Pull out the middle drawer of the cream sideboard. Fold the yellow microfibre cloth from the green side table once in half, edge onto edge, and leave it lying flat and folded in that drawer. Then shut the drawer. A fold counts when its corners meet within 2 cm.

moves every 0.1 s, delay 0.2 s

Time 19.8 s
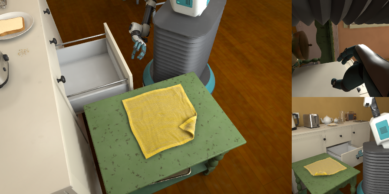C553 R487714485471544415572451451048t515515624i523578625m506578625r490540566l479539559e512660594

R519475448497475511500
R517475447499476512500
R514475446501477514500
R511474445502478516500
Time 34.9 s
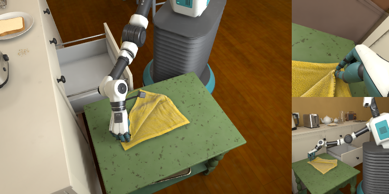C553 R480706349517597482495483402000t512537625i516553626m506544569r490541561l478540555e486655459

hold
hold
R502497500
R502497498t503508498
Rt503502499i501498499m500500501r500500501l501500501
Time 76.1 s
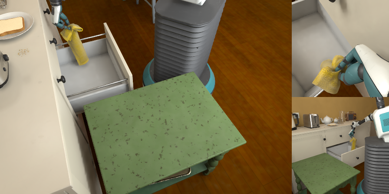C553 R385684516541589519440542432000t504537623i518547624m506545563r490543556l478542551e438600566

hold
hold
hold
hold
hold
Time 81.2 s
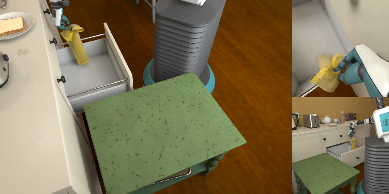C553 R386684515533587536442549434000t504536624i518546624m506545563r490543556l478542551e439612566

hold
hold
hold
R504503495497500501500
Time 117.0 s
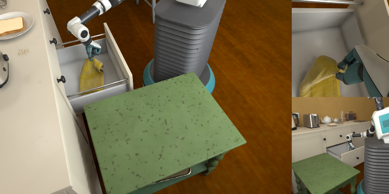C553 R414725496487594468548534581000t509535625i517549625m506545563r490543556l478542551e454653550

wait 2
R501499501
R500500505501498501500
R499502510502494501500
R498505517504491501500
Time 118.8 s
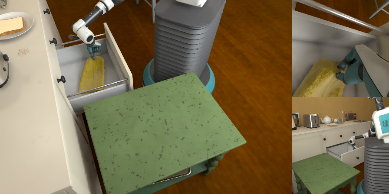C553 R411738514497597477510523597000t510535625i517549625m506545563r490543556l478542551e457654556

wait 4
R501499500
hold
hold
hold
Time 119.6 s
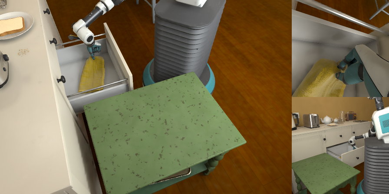C553 R411738514497597477510523597000t510535625i517549625m506545563r490543556l478542551e457654556

hold
R502503500
R503508500501500500500
R504512500502501500500
R504512500503502500500
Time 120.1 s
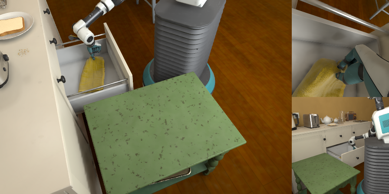C553 R411740514497597478510523597000t510535625i517549625m506545563r490543556l478542551e457655555

R502512501503503500500
R501511501503504500500
R499510501503505501500
R499509500503506501500
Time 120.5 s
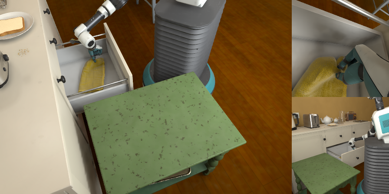C553 R412745515497598481514519597000t510535625i517549625m506545563r490543556l478542551e459658550

R498508501503507500500
R498507502503507500500
R497506502503507500500
R498505502502506500500
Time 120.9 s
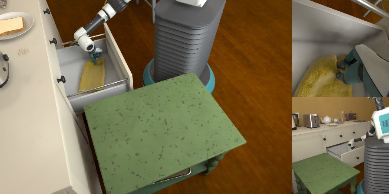C553 R411749515495599486522515596000t509535625i517549625m506545563r490543556l478542551e459660544

R499502501
hold
hold
R500494500499498498500
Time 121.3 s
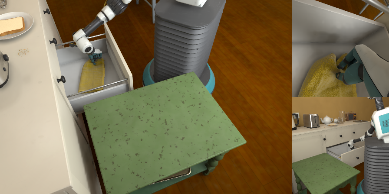C553 R410751515495599488528513595000t509535625i517549625m506545563r490543556l478542551e458660541

R500489499498496495500
R499483498497493491500
R500478496496492488500
R499475495495490487500
R500475494495490487500
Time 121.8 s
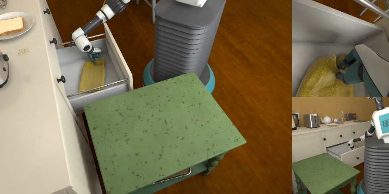C553 R410747515504599485523514596000t509535625i517549625m506545563r490543556l478542551e456658542

R500475493496490487500
R501476493496491487500
R501480495497492489500
R501485497498494493500
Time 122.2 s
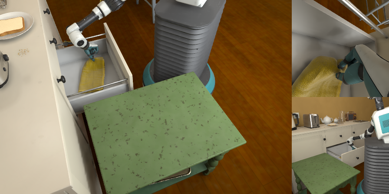C553 R410738512523595481513517598000t510535625i517549625m506545563r490543556l478542551e453654542

R502491498499497496500
hold
R501497500
hold
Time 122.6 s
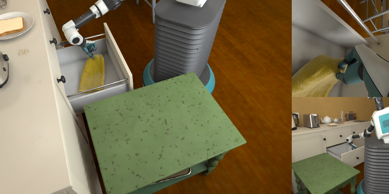C553 R411734511533592480508518598000t510535625i517549625m506545563r490543556l478542551e451653541

hold
hold
hold
hold
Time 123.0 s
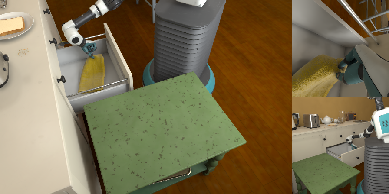C553 R411734511533592480508518598000t510535625i517549625m506545563r490543556l478542551e451653541

hold
R505503497500499502500
R509509494501498504500
R513513492501498505500
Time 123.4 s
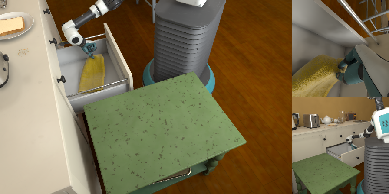C553 R411734510533593480507518598000t510535625i517549625m506545563r490543556l478542551e452653541

R513513492501499505500
R513513491501500505500
R512513490501501506500
R511513490500502506500
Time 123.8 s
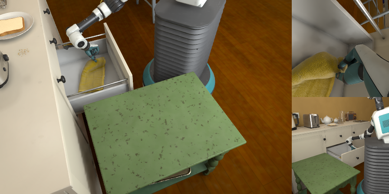C553 R415740507527595482504517598000t510535625i517549625m506545563r490543556l478542551e455657540

R509513491500503506500
R506513491500505507500
R504513492500507508500
R501512493499508508500
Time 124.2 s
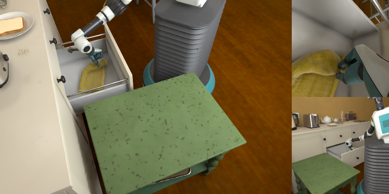C553 R418746503518597482507517598000t510535625i517549625m506545563r490543556l478542551e459661538

R499510494499508508500
R498507495499507507500
R499506497500506505500
hold
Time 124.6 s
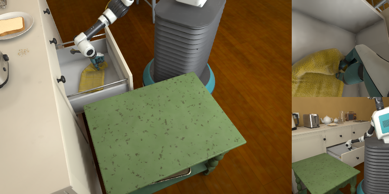C553 R417750501506598480515519597000t510535625i517549625m506545563r490543556l478542551e461662536

R500502499
hold
hold
hold
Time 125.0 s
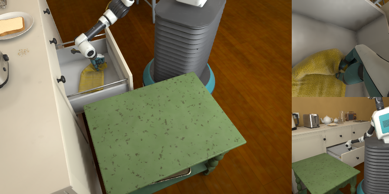C553 R417751500504598480518519596000t510535625i517549625m506545563r490543556l478542551e461662535

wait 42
R498499504
R495498508500501499500
R492498512
R492498514
R492498515501501500500
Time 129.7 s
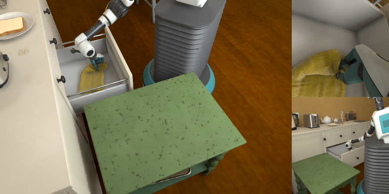C553 R416751502504598480519519596000t509535625i517549625m506545563r490543556l478542551e460662536

R492499516
R492500515501501499500
R493500515501501499500
R494501515501502500500
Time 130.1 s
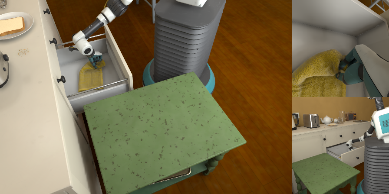C553 R412750507504598480520518596000t509535625i517549625m506545563r490543556l478542551e458660538

R495501515
R496502515502502500500
R497502514
R498502510501501500500
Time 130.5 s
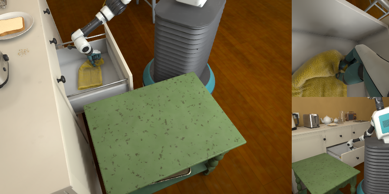C553 R410751512504598481522518596000t509535625i517549625m506545563r490543556l478542551e457659539

hold
R501501503
hold
hold
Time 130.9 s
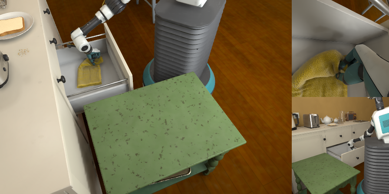C553 R409751515504598482523517596000t509534625i517548625m506545563r490543556l478542551e456658539

R500502496500500501500
R499502489499499503500
R499502483499498504500
R499502481498498503500
R500502480498498503500
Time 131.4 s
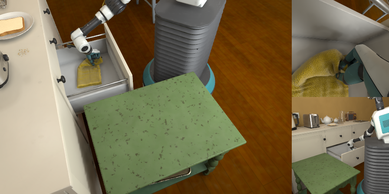C553 R408751512501598482522518596000t509534625i517549625m506545563r490543556l478542551e457659537

R500502481498498503500
R500502480498498503500
R500502481497498502500
R501502480497498502500
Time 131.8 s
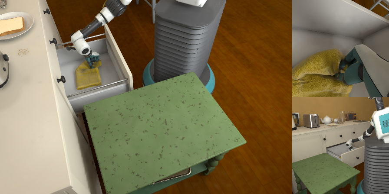C553 R407751505497598480519520596000t509534625i517549625m506545563r490543556l478542551e457659534

R501502481497497502500
R501502481497497502500
R501501483497498502500
R502501488
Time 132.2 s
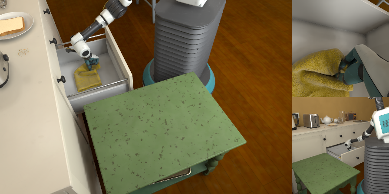C553 R406751498495597476515524596000t510534625i517549625m506545563r490543556l478542551e458660530

hold
hold
hold
hold
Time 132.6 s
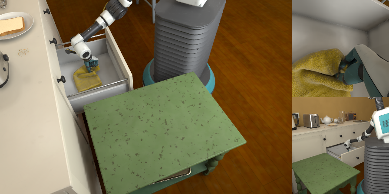C553 R406751495494597475514526596000t510534625i517549625m506545563r490543556l478542551e458660529

R502502500500499500500
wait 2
R502499500
R502497501499501499500
R502493503499503499500
R502488503499504500500
R502483504499504500500
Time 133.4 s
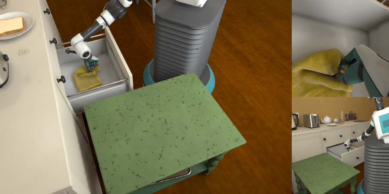C553 R406750495494596474516527595000t510534625i517549625m506545563r490543556l478542551e458660531

R502478503499505499500
R502473503499507499500
R502469501498509499500
R502466499498510499500
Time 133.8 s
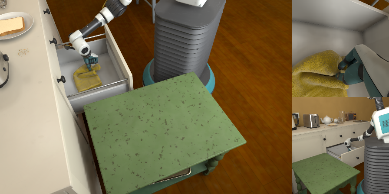C553 R406743496492596473523528593000t509534625i517549625m506545563r490543556l478542551e457659536

R502465497498511498500
R503464494497511498500
R504463491497511498500
R505462488497511497500
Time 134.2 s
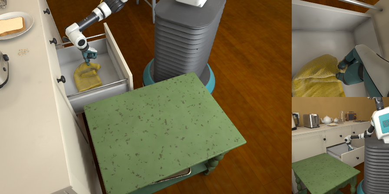C553 R407730495490595472536530588000t509535625i517549625m506545563r490543556l478542551e454655541

R505463486496512497500
R505464484496512497500
R505465483495511498500
R506466480495511498500
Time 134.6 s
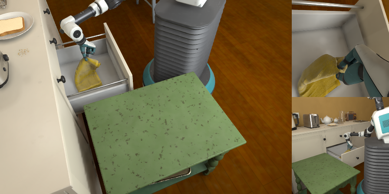C553 R408716490489594469551532580000t509535625i517549625m506545563r490543556l478542551e450651543

R506467479495510497500
R506468477495510497500
R507470477495509497500
R508472477494509498500
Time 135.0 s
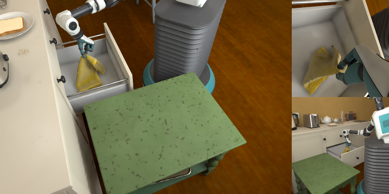C553 R410704481487593465562535570000t509535625i517548625m506545563r490543556l478542551e448649541

R508473476494508498500
R508474475494508498500
R508476475495507498500
R508478476495506498500
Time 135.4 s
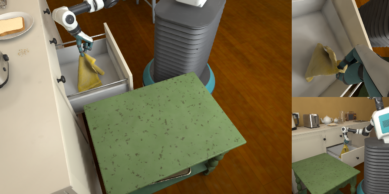C553 R413694472486590459571538560000t509535625i517548625m506545563r490543556l478542551e447648537

R508480476495505498500
R508482476495505499500
R507484477495505499500
R507487478495504499500
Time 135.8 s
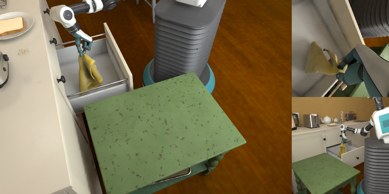C553 R416687462485588455576539551000t509535625i517548625m506545563r490543556l478542551e447648531

R507489479496504499500
R507492480497504499500
R507494481497503500500
R506496482498503500500
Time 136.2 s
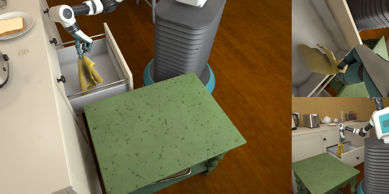C553 R418683453483586451580541545000t509535625i517548625m506545563r490543556l478542551e447649525

R506498482498503500500
R506498484
R505499486499502500500
R504498489499502500500
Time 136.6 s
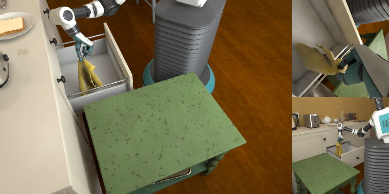C553 R420683446482585450581542541000t509535625i517548625m506545563r490543556l478542551e449650520

R504499491
R503499494499501500500
R503499495
hold
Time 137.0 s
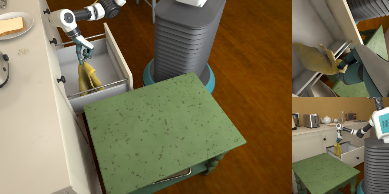C553 R421683443481584449582542539000t509535625i517548625m506545563r490543556l478542551e450651517

hold
hold
hold
hold
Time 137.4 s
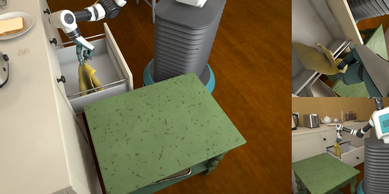C553 R421683442481584449582542539000t509535625i517548625m506545563r490543556l478542551e450651516

hold
hold
hold
hold
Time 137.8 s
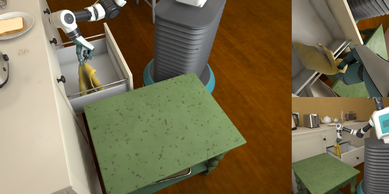C553 R421683442481584449582542539000t509535625i517548625m506545563r490543556l478542551e450651516

hold
hold
hold
hold
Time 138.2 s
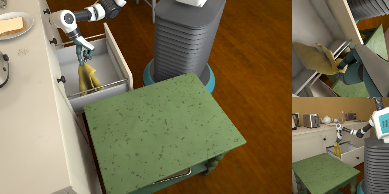C553 R421683442481584449582542539000t509535625i517548625m506545563r490543556l478542551e450651516

hold
R501496501
R501493501500501500500
R502489502499502500500
R502485502498503499500
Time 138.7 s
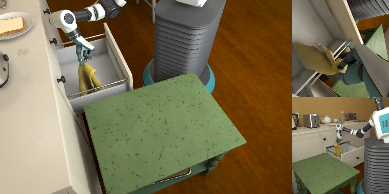C553 R421683442481584449582542538000t509535625i517548625m506545563r490543556l478542551e450650516

R503480503498503499500
R504475503497504499500
R505470504497505499500
R506466504496506498500
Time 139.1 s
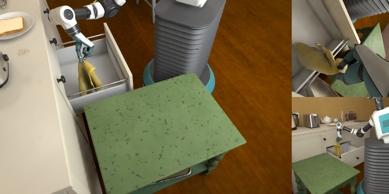C553 R422677443480583448584542534000t508535625i517548625m506545563r490543556l478542551e449649518

R508461504495506497500
R510457503495506497500
R512455502495506496500
R515454501494506496500
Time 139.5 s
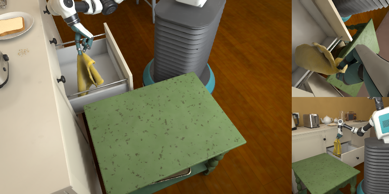C553 R424664444478581445588541525000t508535625i517548625m506545563r490543556l478542551e445645522

R517454500494505495500
R520454498494504494500
R522456495494503493500
R525459493494502492500
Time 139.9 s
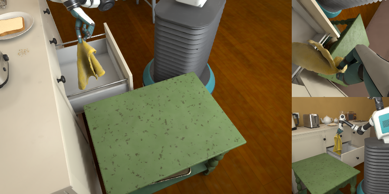C553 R429647444479578441592537516000t508535625i517548625m506545563r490543556l478542551e442641522

R528461490494501491500
R530464488494500489500
R533467485495499488500
R534471483495498488500
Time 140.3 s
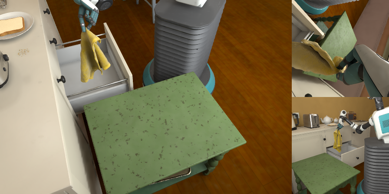C553 R439631441485575436595528511000t508535625i517548625m506545563r490543556l478542551e442639515

R536474481496497487500
R536478480497497486500
R537481478499496485500
R538484476500495485500
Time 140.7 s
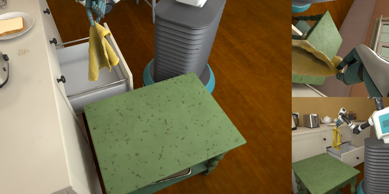C553 R453621434500573431599512512000t508535625i517548625m506545563r490543556l478542551e446639503

R539487475501495485500
R541489474501495484500
R540491474502495485500
R540493474504495485500
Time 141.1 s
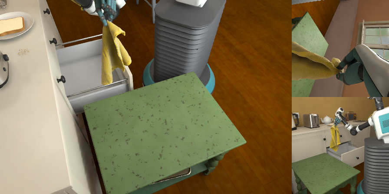C553 R468615424519571432598491518000t508535625i517548625m506545563r490543556l478542551e455641489

R540494474505495486500
R539495474506495486500
R537496475506495487500
R536497475506496487500
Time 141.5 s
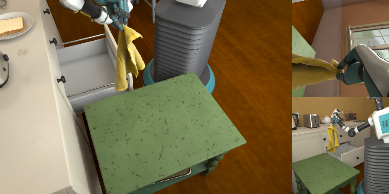C553 R484613414537569438593471523000t508535624i517548625m506545563r490543556l478542551e467642477

R535497476506496488500
R534497477507497490500
R532497478507497491500
R531498479507498492500
